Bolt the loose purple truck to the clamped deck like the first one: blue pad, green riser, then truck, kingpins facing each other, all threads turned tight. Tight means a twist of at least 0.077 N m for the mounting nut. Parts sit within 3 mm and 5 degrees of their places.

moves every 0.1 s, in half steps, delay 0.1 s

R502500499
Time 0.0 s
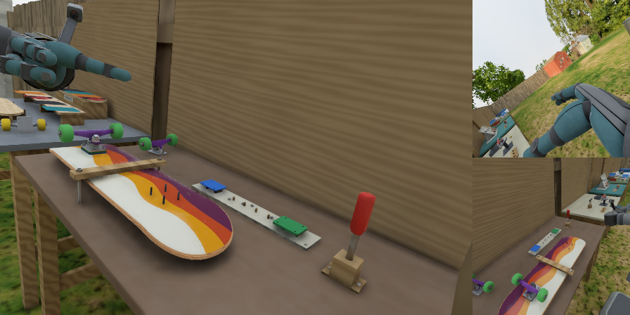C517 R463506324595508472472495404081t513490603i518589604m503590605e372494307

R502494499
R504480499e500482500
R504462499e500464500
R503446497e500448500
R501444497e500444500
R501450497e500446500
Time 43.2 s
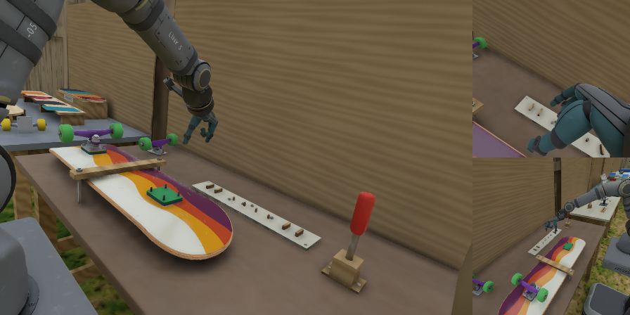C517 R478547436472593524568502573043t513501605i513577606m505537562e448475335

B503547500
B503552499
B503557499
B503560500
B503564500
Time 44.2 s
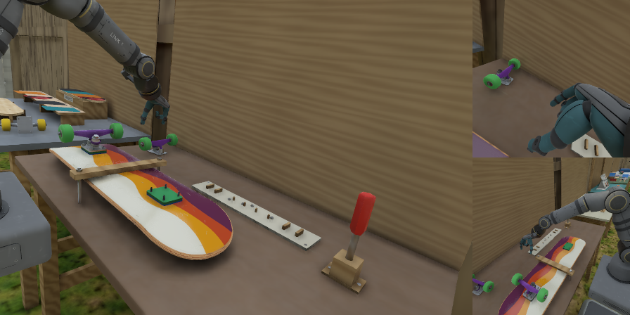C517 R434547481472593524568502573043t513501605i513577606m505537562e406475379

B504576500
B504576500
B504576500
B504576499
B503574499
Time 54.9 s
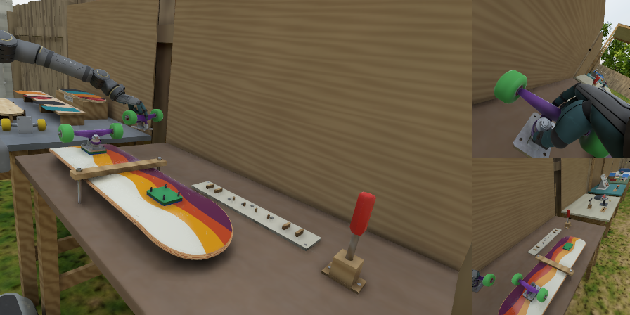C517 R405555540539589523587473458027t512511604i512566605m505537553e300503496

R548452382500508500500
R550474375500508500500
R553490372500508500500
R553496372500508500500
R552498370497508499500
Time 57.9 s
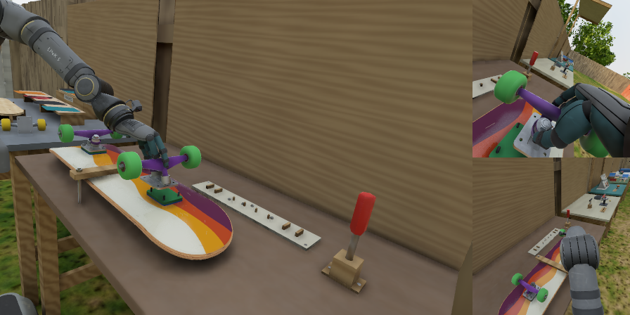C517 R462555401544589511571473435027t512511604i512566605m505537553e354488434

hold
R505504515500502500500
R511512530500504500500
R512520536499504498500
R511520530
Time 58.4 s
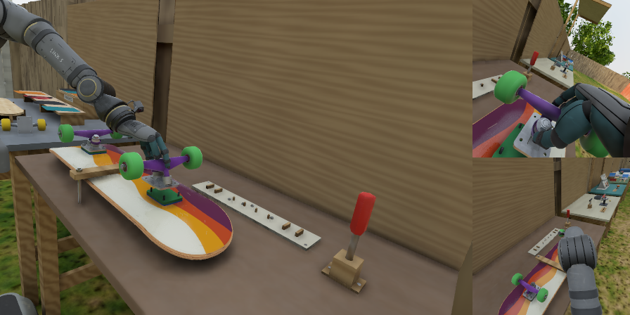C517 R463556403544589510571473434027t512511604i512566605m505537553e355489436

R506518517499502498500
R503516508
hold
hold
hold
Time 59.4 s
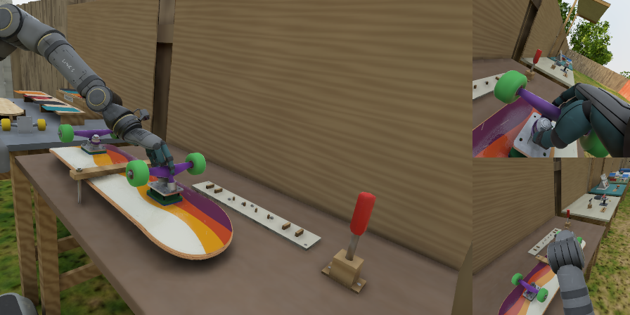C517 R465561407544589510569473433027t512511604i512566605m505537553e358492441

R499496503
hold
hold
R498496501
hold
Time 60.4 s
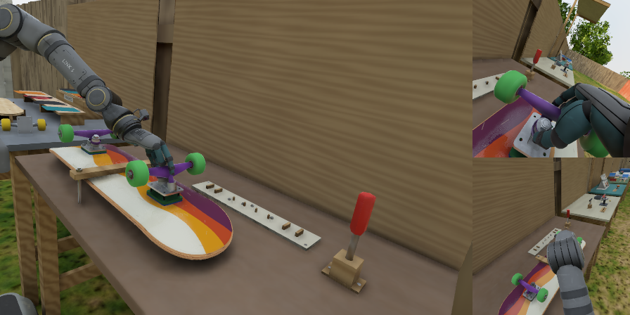C517 R464561407545589510569473433027t512511604i512566605m505537553e358492441

R498512501
R500514500
hold
hold
R498496501
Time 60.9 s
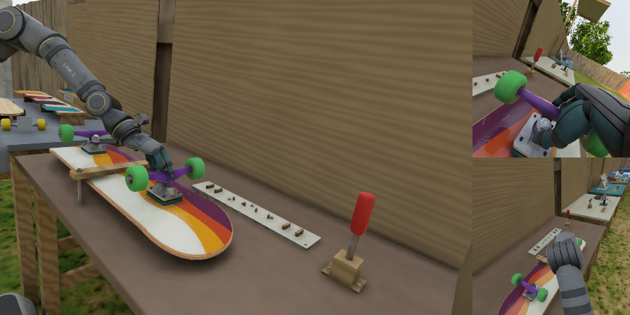C517 R464564406544589510569473433027t512511604i512566605m505537553e359494442

R498496501
hold
hold
Rt501509499i501491499
R498494501t500499500i500499500
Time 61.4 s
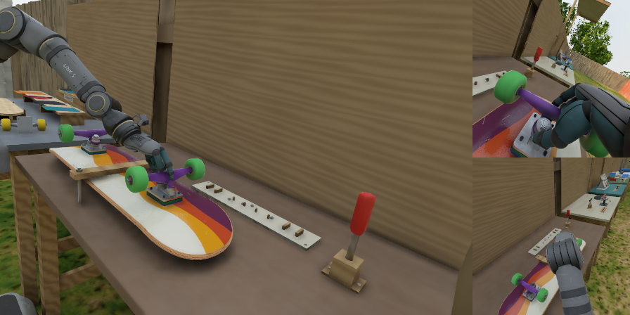C517 R464564406544589510569473433027t512511604i512566605m505537553e359494442

R498476501i500501500
R498456501t500499500i500502500
R498440501t500499500i500502500
R500434500t500496500i500506500m500500503
R501428502t501496500m500500505
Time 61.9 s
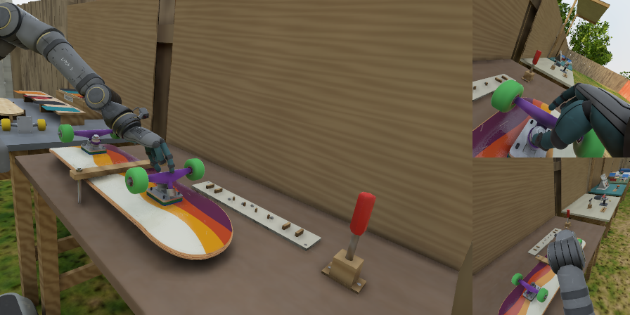C517 R464558406545589510569472433031t511509604i512568605m505537553e357491441

R501424502t501498500m500499506
R501430502m500500505
R500442500i501500500m500500504
R500464500
hold
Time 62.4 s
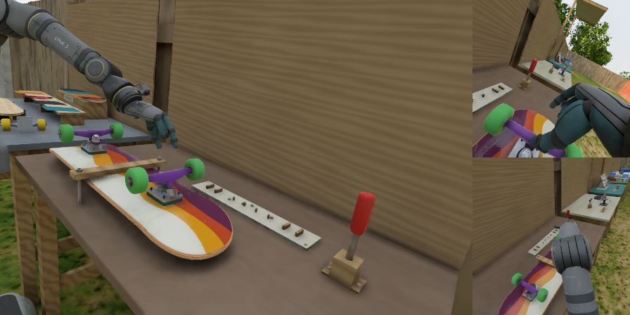C517 R464544406545589509569472433036t512506604i512573605m505536561e352486439

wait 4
R501500502
R501502502
hold
hold
hold
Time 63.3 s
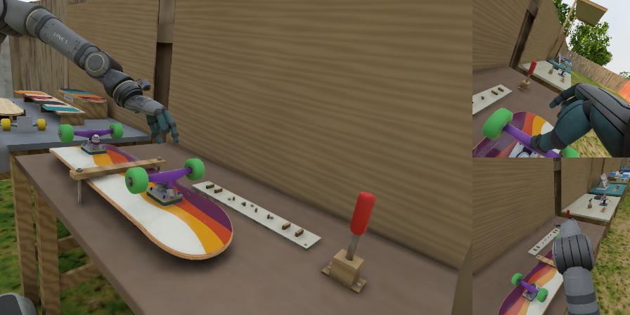C517 R464542406545589510569472433036t512506604i513572605m505536562e352485439

hold
B500497500
B500492500
B500486500
B500480500
B500474500
B501468499
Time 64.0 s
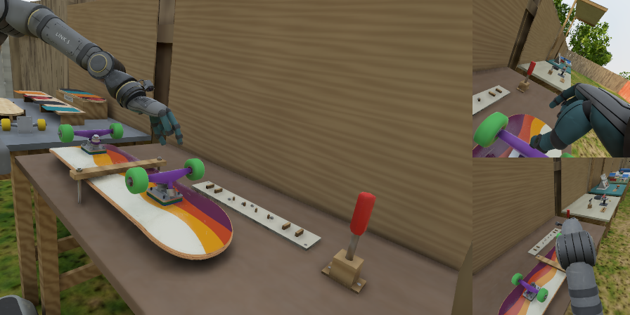C517 R468542403545589509569472433036t512506604i513572605m505536562e356485435

B501463499
B500458500
R502500499 B500453500
B501448499
B501444499
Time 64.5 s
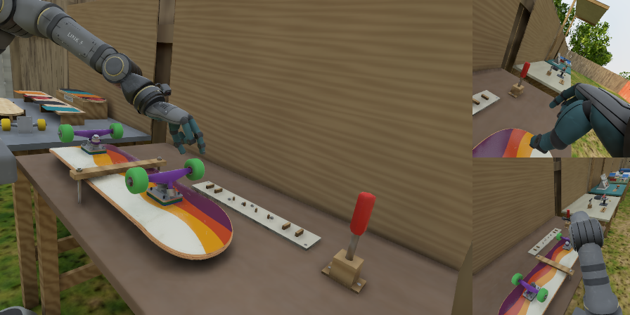C517 R483542389545589509569472433036t512506604i513572605m505536562e371485422

B500440500
B500436500
B501433499
B501430499
B501428499
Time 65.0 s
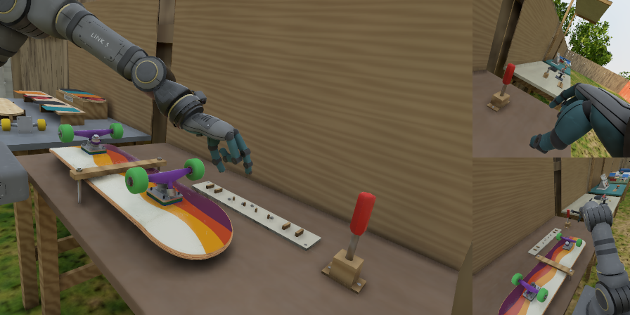C517 R507542367545589509569472433036t512506604i513572605m505536562e394485400

B501426499
B501425499
B500423500
B500423500
B501423499
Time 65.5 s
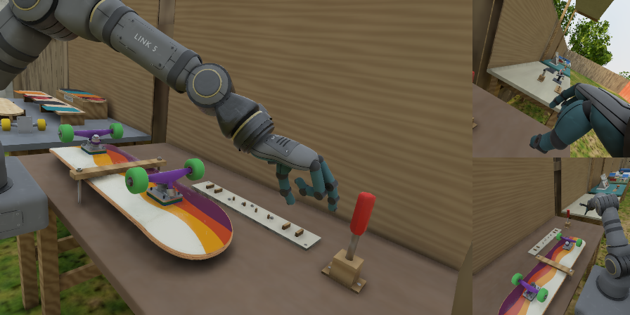C517 R535542341545589509569472433036t512506604i513572605m505536562e423485374

B501423499
B501424499
B501426499
B501427499
B501429500
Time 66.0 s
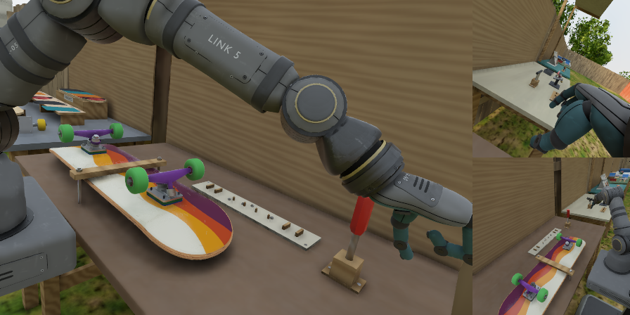C517 R565542313545589509569473433036t512506604i513572605m505536562e453485347

B501432500
B500436499
B500439499
B500443500
B501447500
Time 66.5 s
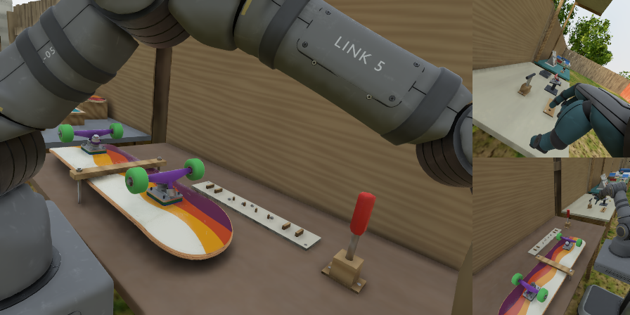C517 R591542289545589509568473433036t512506604i513572605m505536562e478485323

B501451499
B501456499
B500462500
B500467500
B500472500
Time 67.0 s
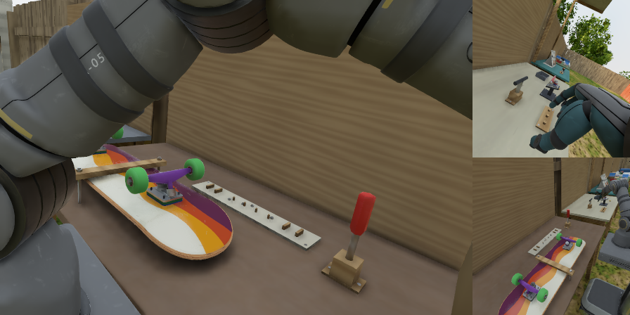C517 R609542272545589509568473432036t512506604i513572605m505536562e497485306

B500478500
B500484500
B500490500
hold
hold
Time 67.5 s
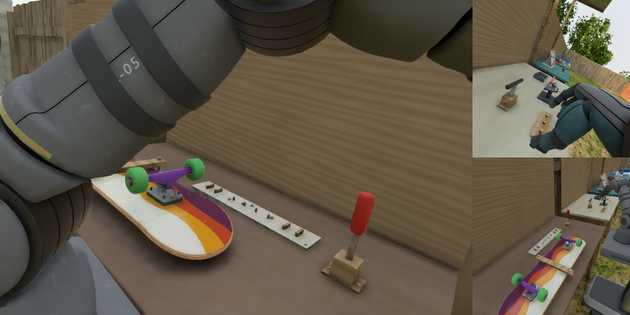C517 R617542265545589509568473432036t512506604i513572605m505536562e504485299

hold
R501504502
R500518500e500518500
R500536500e500536500
R500552500e500550500
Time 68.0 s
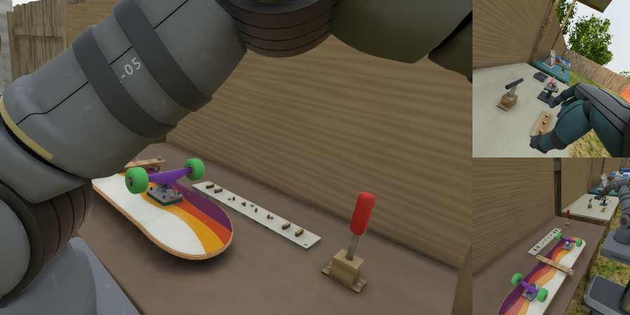C517 R617543265545589509568472432036t512506604i513572605m505536562e505486299

R501556502e502554499
R501552502e500552500
R501538502e497544499
hold
hold
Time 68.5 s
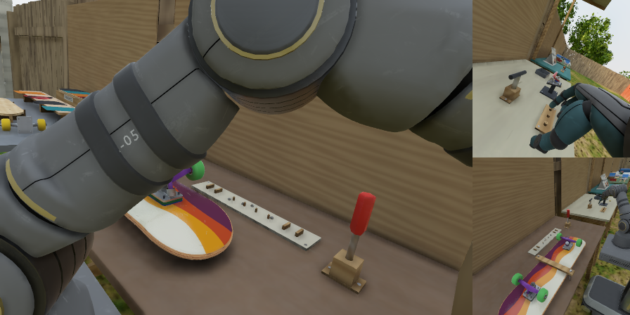C517 R617554265545589509568472432036t512506604i513572605m505536562e505497299

hold
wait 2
Ri500501500
Rt500497500i499504500
Rt500492500i499510500
Rt500487500i500513499
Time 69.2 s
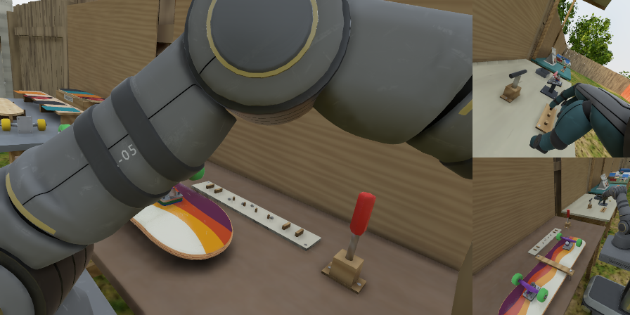C517 R617554265545589509568472432037t512505604i513574605m505536562e504498299

Rt501487499i501511498
hold
Ri500503499
hold
hold
Rt500499500
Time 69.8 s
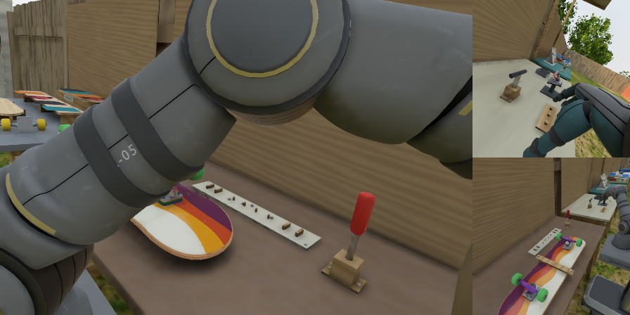C517 R617554265545589509568472432060t513490603i513589604m505536562e504498299

hold
R495496510500496500500t500504501i500491500
R483490536501488502500t500509500i500485492
R468480566501480502500t500511497i500484488
R454472594503472503500t500510494i501489489
R448468611504466505500t500509492i501490494
R443466617502464506500i501490498
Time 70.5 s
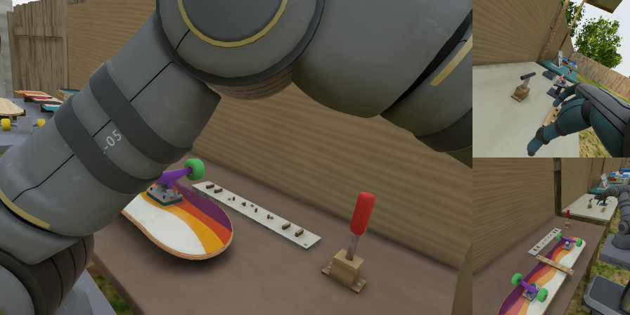C517 R612552274543589514575473439039t514502602i513570593m505536562e499493299

R442464620502462506500i501490499
R441464622502462506500t498501490i500495500
R441464622502462506500t500508493i500496500
R441466624502462506500t501510495
R443470623502462506500t501510498i500498500
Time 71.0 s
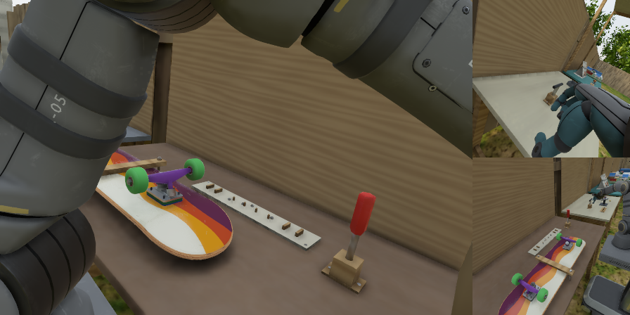C517 R600545299534590525589477461025t513510593i514558591m505536562e485485297

R443476623503462508500t501509499
R443482623501460508500t500500499i501497499
R442488626500460506500t500498500i500499500
R442492626500460506500t500502500
R442496626500462506500
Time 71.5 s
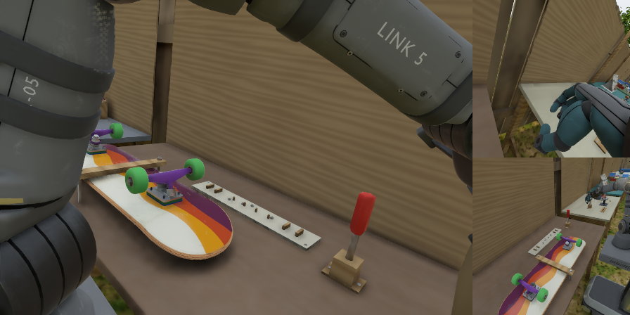C517 R587540326522592534597481488015t514518590i515555591m505536562e476482298

R442498626500462506500t501504500i500501500
R444498625500462506500t500502499i500497499
R442500626500460506500t500501500i500501500
R444500625498460507500t500501500i500501500
R442500626498460507500
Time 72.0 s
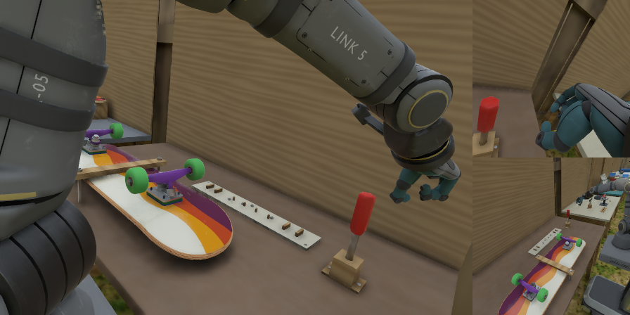C517 R574539353508592537598485515010t514522590i515554591m505536562e475482300

R442498626498462505500
R442502626498462505500
R442506626498462505500
R443518623498462505500
R445534621498464505500
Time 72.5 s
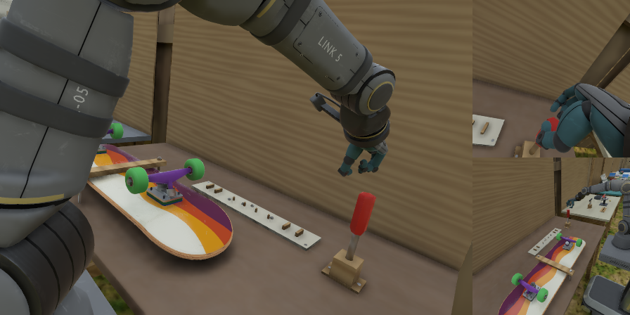C517 R561540380493593535590490543010t514523590i515556591m505536562e480483304

R447550616499466504500
R449566609499466503500
R451576604499468503500e561544542
R454584601497470503500
R456586598497470503500
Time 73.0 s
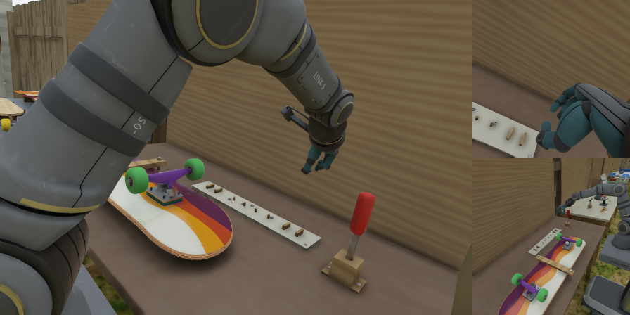C517 R549551404482594530576494565011t514523590i515556591m505536562e491490312

R454586599497470503500
R454586599498470501500
R454586599498470501500
R454586599496470501500
R454586599496470501500
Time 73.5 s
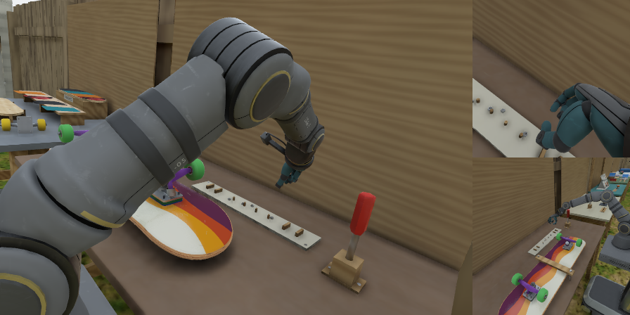C517 R539569425474594523560497580011t514523590i515556591m505536562e502504326

R456584594497472503500
R461574581498476501500
R469558564498482501500
R483532538
hold
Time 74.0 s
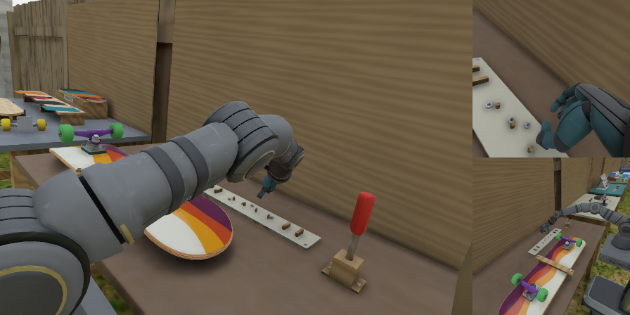C517 R529586444469594514543501590011t514523590i515556591m505536562e503525343

R499502503
hold
hold
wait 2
R503496497
hold
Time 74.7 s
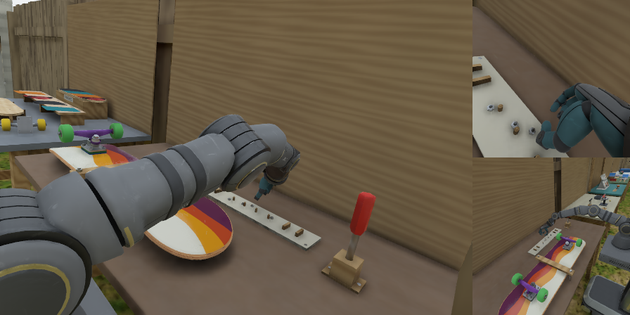C517 R528588446469594514541500591011t514523590i515556591m505536562e502528345

R503496497
hold
hold
R494504496500490500500
R487510494503478501500
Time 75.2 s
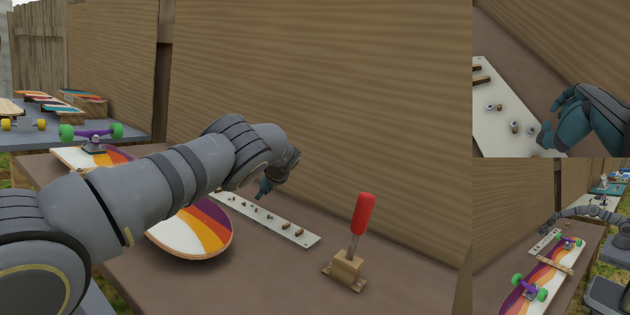C517 R529588446469594514541500591011t514523590i515556591m505536562e502528345

R480518492503470501500
R478522491501468502500
R482522491500472500500
R487524494500480500500
R492522496500488500500
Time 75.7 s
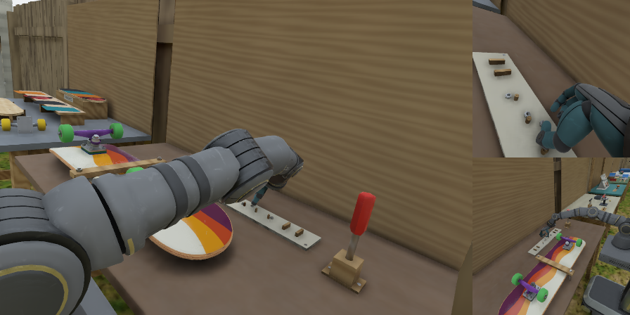C517 R525592444466594508522500598011t514523590i515556591m505536562e504533345

R497520497
R499512498
hold
hold
R500500500
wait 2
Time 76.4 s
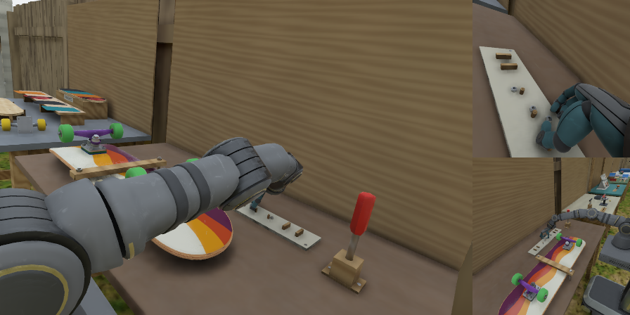C517 R524595444466594506519500598011t514523590i515556591m505536562e504536345

Rt500505500i500495500
R499500498
R499500498502502499500
Ri500495500
hold
R502498499500500500500t500501500i500495500
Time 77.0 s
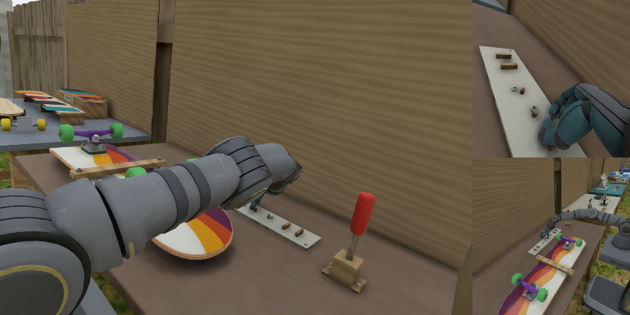C517 R524595444466594507519500598003t514528590i515551592m505536562e504536345

Rt500502500i500495500
Rt500503500i500495500
Rt500500499i500499499
Rt501503498i501497497m500500498
Rm500500497
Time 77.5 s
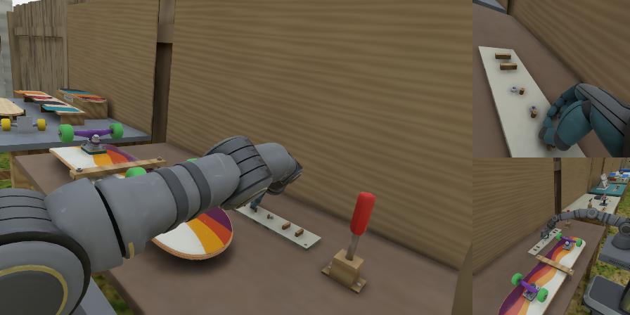C517 R524595444466594507519500598000t514528591i515547593m505536562e504536345

Rt501505498i501496498
Rm500500497
hold
Rm500500497
hold
R500494500
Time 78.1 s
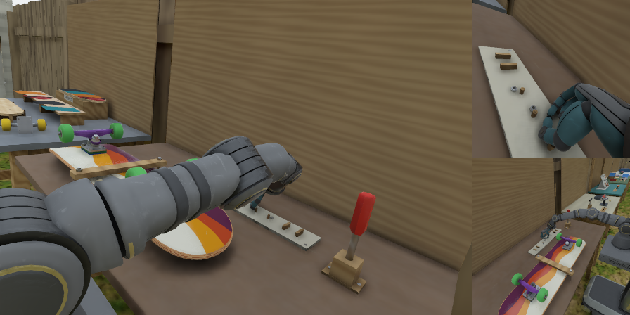C517 R524595444466594507519500598000t515529590i516547592m505537557e504536345

R500486500m500501498
R496474495503500501500
R489462487505500502500
R476448472512498504500
R456434454519496506500
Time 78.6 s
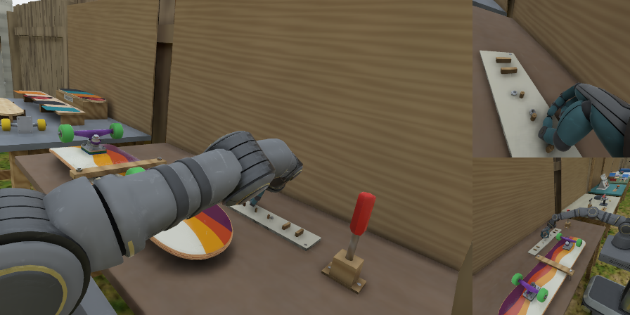C517 R523592443466594508519499598001t515529590i516547592m505538554e505532344

R442422437524496509500
R433414428529494509500
R428410426529494511500
R427408424531492510500
R425410424530492513500
